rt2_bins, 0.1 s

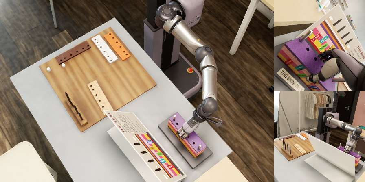R 586 -414 131, -4 -1 -100, 2 -100 0, 65, tips 13 0 105, 18 78 106, 3 78 106, -10 78 102. Base. Camera 865 -874 1576, -37 24 -90, 58 81 -2

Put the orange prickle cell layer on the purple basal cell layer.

0 127 127 140 128 128 128 52 128 128 128 128 128 128 128 128 128 128 128 128 128 128 128
